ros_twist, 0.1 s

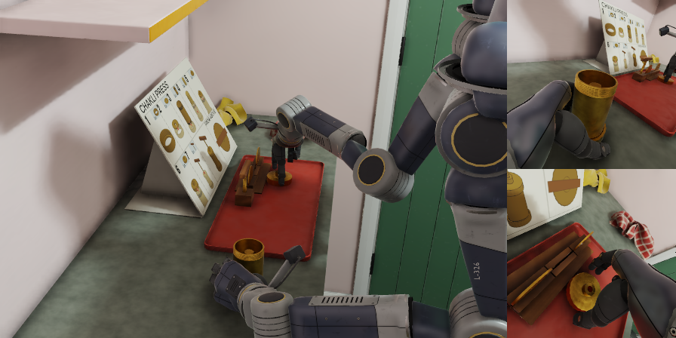R 520 -410 830, 0 0 -100, 40 -92 0, 78, tips 15 0 124, 24 93 125, 6 93 125, -10 41 66, -21 39 60. L 429 51 825, 1 -79 -61, -96 17 -23, 76, tips 15 -1 124, 21 -93 125, 4 -92 125, -12 -93 122, -27 -93 108. Base. Camera 121 926 1511, 30 -85 -44, -94 -35 3

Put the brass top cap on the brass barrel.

right_twist: {linear: {x: 0.000, y: 0.001, z: -0.026}, angular: {x: 0.00, y: 0.00, z: 0.00}}
right_gripper: {position: 0.078}
right_thumb: {thumb_x: 0.000, thumb_y: 0.000, thumb_z: 0.000}
right_index: {index_x: 0.000, index_y: 0.000, index_z: 0.000}
right_middle: {middle_x: 0.000, middle_y: 0.000, middle_z: 0.000}
right_ring: {ring_x: 0.000, ring_y: 0.000, ring_z: 0.000}
right_little: {little_x: 0.000, little_y: 0.000, little_z: 0.000}
left_twist: {linear: {x: 0.000, y: 0.000, z: 0.000}, angular: {x: 0.00, y: 0.00, z: 0.00}}
left_gripper: {position: 0.076}
left_thumb: {thumb_x: 0.000, thumb_y: 0.000, thumb_z: 0.000}
left_index: {index_x: 0.000, index_y: 0.000, index_z: 0.000}
left_middle: {middle_x: 0.000, middle_y: 0.000, middle_z: 0.000}
left_ring: {ring_x: 0.000, ring_y: 0.000, ring_z: 0.000}
left_little: {little_x: 0.000, little_y: 0.000, little_z: 0.000}
cmd_vel: {linear: {x: 0.000, y: 0.000}, angular: {z: 0.00}}
